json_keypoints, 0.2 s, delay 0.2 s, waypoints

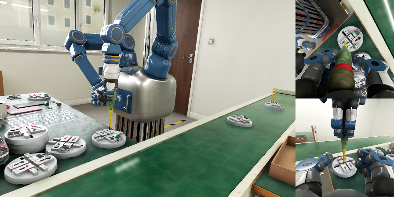R 424 204 133, 46 89 0, 89 -46 -1, 48, tips 0 -36 116, 15 34 117, -15 34 117. L 469 287 182, 0 0 -100, 61 80 0, 17, tips 0 23 114, 17 -21 117, -16 -11 115. Camera 929 907 360, -71 -66 -24, -69 72 8
{"right": {"points": [369.2, 97.5, 132.8, 394.0, 219.7, 133.1, 454.4, 188.6, 132.7], "thumb": [0.0, -36.4, 115.5], "index": [14.9, 34.0, 117.2], "middle": [-15.1, 34.2, 117.4]}, "left": {"points": [469.0, 287.6, 301.6, 480.3, 302.0, 181.6, 458.0, 272.8, 181.6], "thumb": [0.0, 23.0, 114.3], "index": [16.7, -21.2, 116.7], "middle": [-16.1, -11.4, 115.4]}}

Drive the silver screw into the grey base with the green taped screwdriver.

{"right": {"points": [369.1, 97.3, 132.9, 393.3, 219.8, 132.4, 454.5, 188.3, 132.5], "thumb": [0.0, -36.7, 115.5], "index": [15.7, 34.2, 117.2], "middle": [-15.2, 33.7, 117.4]}, "left": {"points": [469.5, 285.8, 295.5, 476.0, 293.8, 175.5, 463.4, 277.3, 175.5], "thumb": [0.0, 6.0, 104.3], "index": [4.7, 0.8, 100.7], "middle": [-4.1, -6.4, 111.3]}}
